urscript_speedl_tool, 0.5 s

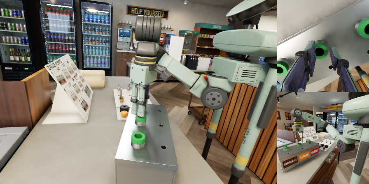R 27 221 462, 0 100 1, 52 -1 85, 29. Base. Camera 397, 3 34 94, 100 -8 0

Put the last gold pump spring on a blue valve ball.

speedl(in_tool([0.147, 0.147, -0.006, 0.01, 0.00, 0.00]), a=5)
rq_move(183)
set_base([0.000, 0.000, 0.000])
